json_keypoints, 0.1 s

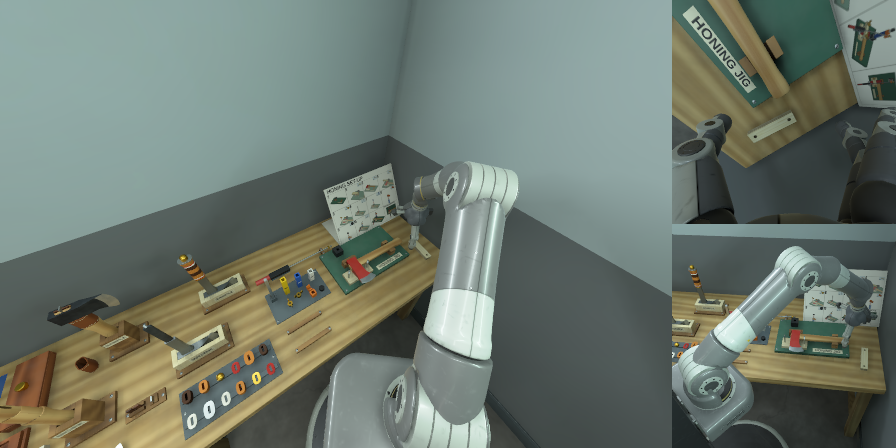R 741 -100 141, 16 -3 -99, 99 7 16, 144, tips 0 -85 176, 30 123 159, 0 83 178, -30 124 157. Base. Camera 20 165 917, 68 7 -73, 10 -99 0
{"arm": {"points": [721.9, -97.0, 258.9, 660.2, -105.5, 127.6, 821.8, -94.7, 153.4], "thumb": [0.0, -84.6, 176.2], "index": [30.3, 122.8, 158.8], "middle": [0.0, 82.7, 177.8], "ring": [-30.3, 124.5, 157.2]}, "base": [0.0, 0.0, 0.000]}

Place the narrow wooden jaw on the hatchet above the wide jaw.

{"arm": {"points": [732.0, -143.8, 238.9, 665.0, -170.6, 113.0, 820.3, -121.9, 125.8], "thumb": [0.0, -84.5, 176.3], "index": [30.3, 125.0, 156.7], "middle": [0.0, 82.1, 177.7], "ring": [-30.3, 124.0, 157.6]}}
